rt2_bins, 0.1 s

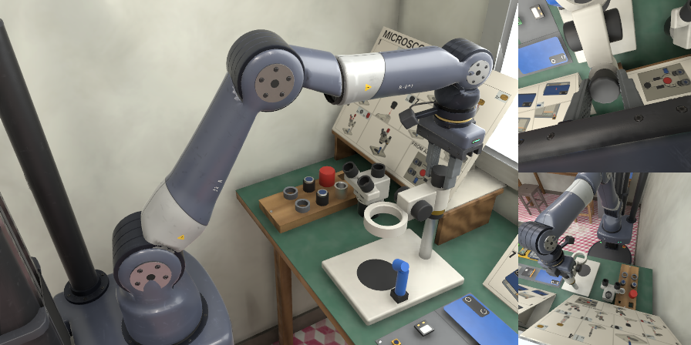R 606 -109 233, 0 0 -100, 0 100 0, 36. Base. Camera -2 -611 766, 34 75 -57, 89 -45 -6

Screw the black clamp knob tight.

0 128 128 128 127 127 127 136 128 128 128
